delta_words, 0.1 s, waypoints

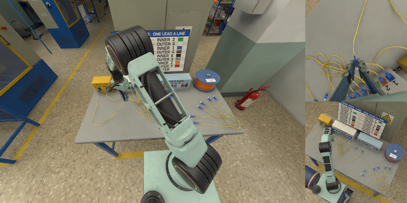R -209 604 498, 1 100 1, -93 1 36, 12. Base. Camera 700, 0 79 61, 100 0 0

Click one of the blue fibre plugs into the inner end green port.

R right 1 down 1 away 57 tipaway 1 ccw 16 tipleft 1 close 12 B500499500
